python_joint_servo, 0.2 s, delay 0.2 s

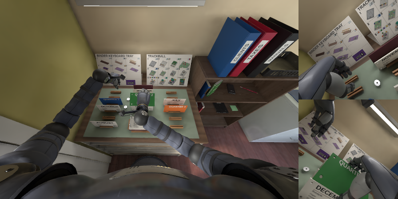R joints 18 3 -58 101 -42 -73 63, 518 51 166, 51 0 -86, 86 -1 51, 88, tips 15 -6 125, 21 97 125, 4 97 125, -13 96 121, -27 94 107. L joints 36 33 -33 96 25 -74 32, 621 226 191, 5 0 -100, -100 1 -5, 21, tips 15 -29 124, 21 -65 126, 4 -64 125, -13 -65 122, -27 -67 109. Torso joints 864. Base. Head 0 54. Camera 123 0 716, 58 0 -81, 0 -100 0
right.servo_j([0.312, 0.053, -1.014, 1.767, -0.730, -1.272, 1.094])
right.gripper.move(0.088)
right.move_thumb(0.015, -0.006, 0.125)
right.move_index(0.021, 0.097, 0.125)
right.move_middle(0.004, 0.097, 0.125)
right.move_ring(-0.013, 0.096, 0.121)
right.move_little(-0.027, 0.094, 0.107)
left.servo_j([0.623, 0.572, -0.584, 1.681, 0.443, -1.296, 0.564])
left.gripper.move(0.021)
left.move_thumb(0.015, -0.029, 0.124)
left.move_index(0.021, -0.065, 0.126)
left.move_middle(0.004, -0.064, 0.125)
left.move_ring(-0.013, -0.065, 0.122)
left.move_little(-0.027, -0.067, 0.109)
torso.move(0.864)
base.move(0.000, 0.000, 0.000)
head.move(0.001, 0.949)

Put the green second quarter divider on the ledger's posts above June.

right.servo_j([0.303, -0.016, -0.957, 1.822, -0.486, -1.498, 0.901])
right.gripper.move(0.073)
right.move_thumb(0.015, -0.003, 0.125)
right.move_index(0.021, 0.096, 0.126)
right.move_middle(0.004, 0.098, 0.125)
right.move_ring(-0.013, 0.095, 0.122)
right.move_little(-0.028, 0.094, 0.107)
left.servo_j([0.506, 0.643, -0.547, 1.722, 0.375, -1.116, 0.582])
left.move_thumb(0.015, -0.028, 0.124)
left.move_index(0.021, -0.066, 0.126)
left.move_middle(0.004, -0.065, 0.125)
left.move_little(-0.028, -0.066, 0.109)
